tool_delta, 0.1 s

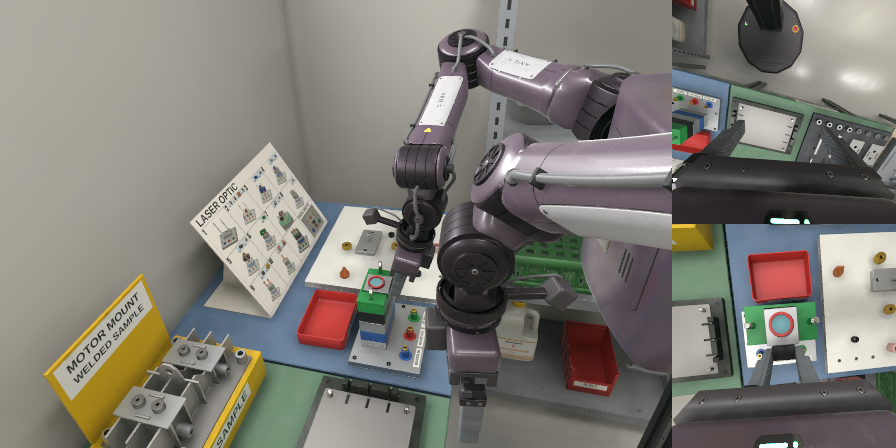R 67 631 707, -22 96 16, 30 -9 95, 31. L 107 480 348, 0 100 0, -12 0 -99, 110. Base. Camera 782, -5 56 83, 100 9 0

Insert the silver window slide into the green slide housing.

R499499500500500500469 L501500500 B500500500
